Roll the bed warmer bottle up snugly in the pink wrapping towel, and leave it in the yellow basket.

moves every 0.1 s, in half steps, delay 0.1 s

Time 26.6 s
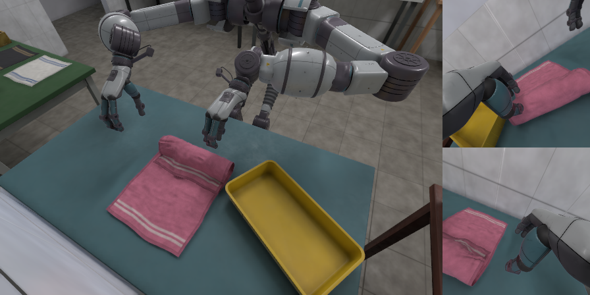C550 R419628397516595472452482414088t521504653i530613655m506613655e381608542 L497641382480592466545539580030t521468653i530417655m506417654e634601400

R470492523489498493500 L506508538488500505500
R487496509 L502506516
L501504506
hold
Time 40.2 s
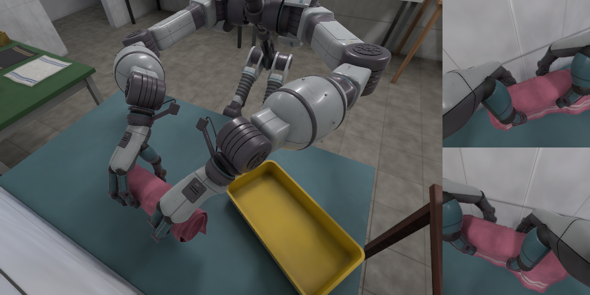C550 R455628324520593468437487423068t521512653i530601655m505601655e424605469 L475630308467594511563513576069t521492653i529402655m506403655e600588392

R613494489508514495500e568488455 L606496475507514493500
R615498489508514495500e576488452 L608498475507514493500
R615498489506514497500e580484454 L608498477507514493500
R615496489506514497500e586484455 L608496479507514493500
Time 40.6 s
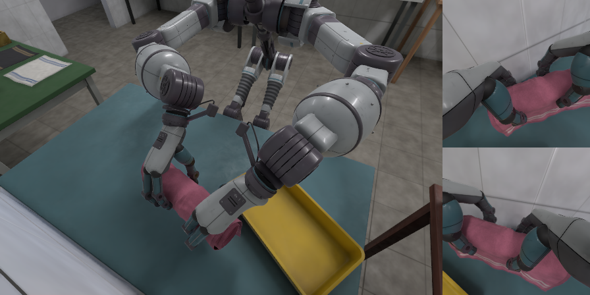C550 R477627321521593470429494429068t521512653i530601655m505601655e438603460 L496629303473594518571507570069t521492653i529402655m506403655e608590393

R615496489506514495500e586472459 L608498479507514493500
R615498489506514495500e587446463 L608500477507514493500
R615498489506514495500e591424467 L606500477507514493500
R613496489506514495500e603434468 L604498480507514491500
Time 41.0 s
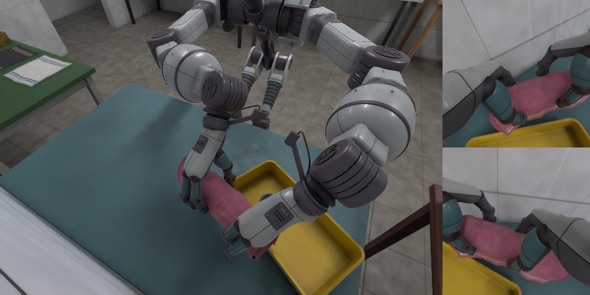C550 R501628318522593472423499436068t521512653i530601655m505601655e455597452 L517629299478594525577501563069t521492653i529402655m506403655e612591394

R611496489506514495500e610464473 L605500482507512491500
R608506491506512495500i499479497e612488475 L599508482505510493500i500521496
R598520492504510498500e601504482 L591522485505510493500
R580530492502506500500e585512486 L577532486
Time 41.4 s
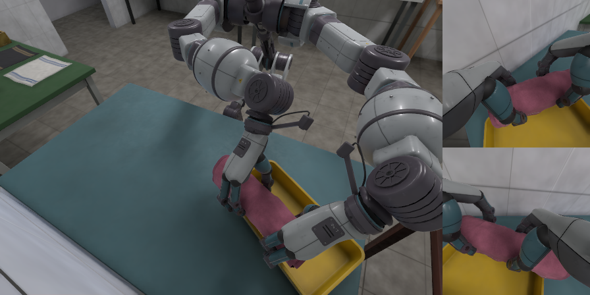C550 R526629316524594474417506444068t521512653i530601655m505601655e481589445 L540631294484594531583495556069t521492653i530402655m506403655e611591393

R560534496502504500500e562518494 L560536492504504496500m500513497
R538530498e538516498 L540528496
R520520500e522510498 L524518500
R506508501 L510508501
